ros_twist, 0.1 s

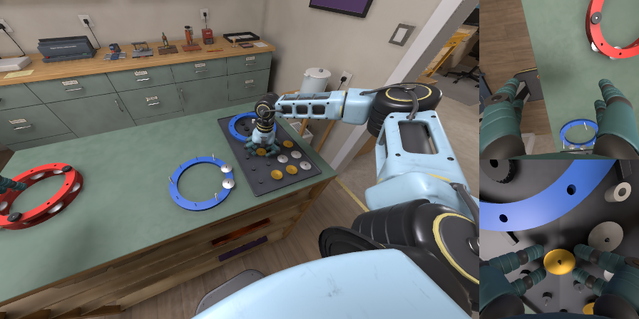R 494 -318 3, 0 0 -100, -57 -82 0, 36, tips 19 -26 110, 19 26 110, -19 26 110, -19 -26 110. L 437 342 199, 0 0 -100, 98 -21 0, 112, tips 19 66 131, 19 -66 131, -19 -66 131, -19 66 131. Base. Head -26 49. Camera 123 -34 497, 59 -29 -76, -44 -90 0

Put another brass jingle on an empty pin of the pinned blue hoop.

right_twist: {linear: {x: 0.000, y: 0.000, z: 0.000}, angular: {x: 0.00, y: 0.00, z: 0.00}}
right_gripper: {position: 0.029}
right_thumb: {thumb_x: 0.000, thumb_y: 0.022, thumb_z: -0.005}
right_index: {index_x: 0.000, index_y: -0.021, index_z: -0.006}
right_middle: {middle_x: 0.000, middle_y: -0.023, middle_z: -0.006}
right_ring: {ring_x: 0.000, ring_y: 0.021, ring_z: -0.006}
left_twist: {linear: {x: 0.000, y: 0.000, z: 0.000}, angular: {x: 0.00, y: 0.00, z: 0.00}}
left_gripper: {position: 0.112}
left_thumb: {thumb_x: 0.000, thumb_y: 0.000, thumb_z: 0.000}
left_index: {index_x: 0.000, index_y: 0.000, index_z: 0.000}
left_middle: {middle_x: 0.000, middle_y: 0.000, middle_z: 0.000}
left_ring: {ring_x: 0.000, ring_y: 0.000, ring_z: 0.000}
cmd_vel: {linear: {x: 0.000, y: 0.000}, angular: {z: 0.00}}
head: {pan: 0.00, tilt: 0.00}
